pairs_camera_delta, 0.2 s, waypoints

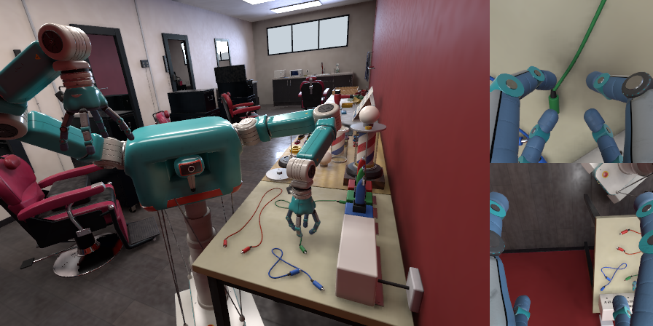R -353 -53 590, 9 92 37, 95 -20 25, 126, tips 0 -73 123, 72 0 123, 0 72 123, -72 0 123. L 193 220 816, 11 94 34, 48 -34 80, 40, tips 0 27 123, 27 0 123, 0 -27 123, -27 0 123. Base. Camera 574, -9 -92 -37

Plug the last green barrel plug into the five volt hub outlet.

R: position x=+0 y=+0 z=+0 rotation rx=-0.1 ry=+0.1 rz=-0.1 | L: position x=-15 y=+11 z=-16 rotation rx=+0.9 ry=+2.1 rz=+1.3 grip=+1 thumb thumb_x=+0 thumb_y=+0 thumb_z=+0 index index_x=+0 index_y=+0 index_z=+0 middle middle_x=+0 middle_y=+0 middle_z=+0 ring ring_x=+0 ring_y=+0 ring_z=+0 | base forward=+0 left=+0 turn_left=+0.0
